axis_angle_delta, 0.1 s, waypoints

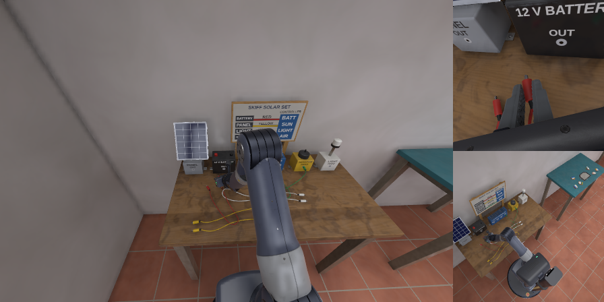R 625 156 74, 69 32 -65, 41 -91 -2, 13. Base. Camera 27 150 754, 78 -4 -62, -5 -100 0

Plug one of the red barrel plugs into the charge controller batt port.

position: 0.5 -7.0 1.6; rotation: 0.12 0.10 -0.99 8.0; gripper: 0.0
base: 0.0 0.0 0.0
